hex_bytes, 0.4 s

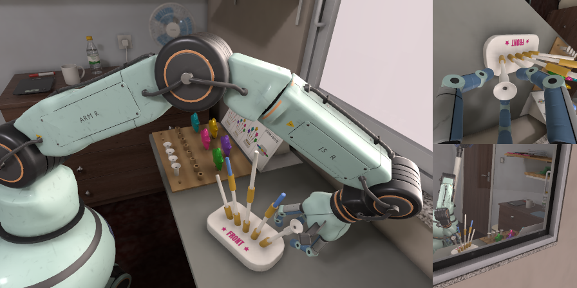R 185 495 403, -38 85 36, -14 -44 89, 42, tips 0 -29 146, 25 15 147, -25 14 147. Base. Camera 652, 2 56 83, 100 -3 0

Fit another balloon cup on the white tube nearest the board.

80384454B81F7F9808B47800800800800800800800800800800800800
